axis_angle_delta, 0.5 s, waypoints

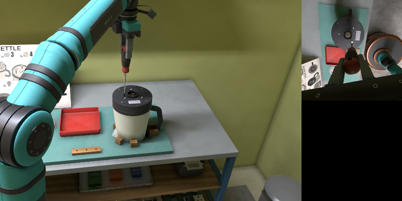R 379 -476 402, 0 0 -100, -100 8 0, 31. Base. Camera -412 10 811, 67 -51 -54, -57 -82 7

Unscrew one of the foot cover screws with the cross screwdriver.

position: 0.0 0.0 2.5; gripper: 2.2
base: 0.0 0.0 0.0
